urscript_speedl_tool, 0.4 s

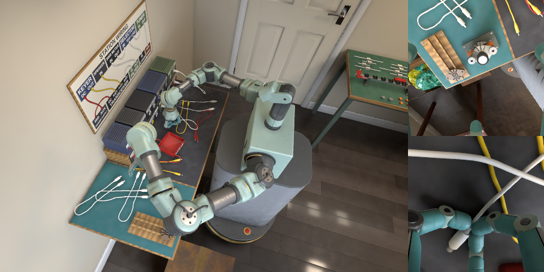R -132 1193 883, 0 100 1, 46 0 -89, 3, tips 0 -15 131, 1 2 130, -9 6 130. L -162 881 427, 0 100 0, 23 0 97, 142, tips 0 82 147, 71 -41 147, -71 -41 147. Base. Camera 1190, 4 83 56, 100 -5 0

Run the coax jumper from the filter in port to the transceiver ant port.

speedl(in_tool([0.000, 0.000, -0.049, 0.00, 0.00, 0.00]), a=5) # right
rq_move(255) # right
set_thumb([0.000, 0.003, 0.001]) # right
set_index([0.003, 0.000, 0.004]) # right
set_middle([-0.004, 0.000, 0.003]) # right
speedl(in_tool([0.000, 0.000, 0.000, 0.00, 0.00, 0.00]), a=5) # left
rq_move(0) # left
set_thumb([0.000, 0.000, 0.000]) # left
set_index([0.000, 0.000, 0.000]) # left
set_middle([0.000, 0.000, 0.000]) # left
set_base([0.000, 0.000, 0.000])
